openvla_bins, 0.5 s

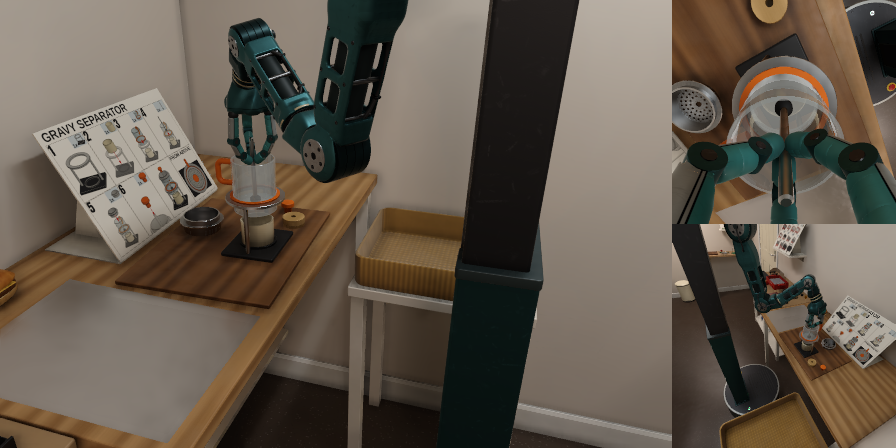R -168 -137 1133, 0 91 42, 30 40 -86, 3, tips 0 -9 152, 9 5 152, -9 5 152. Base. Camera 589, 1 -90 -44

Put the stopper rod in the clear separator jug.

128 128 128 128 128 128 32 128 111 135 149 140 139 107 140 139 128 128 128
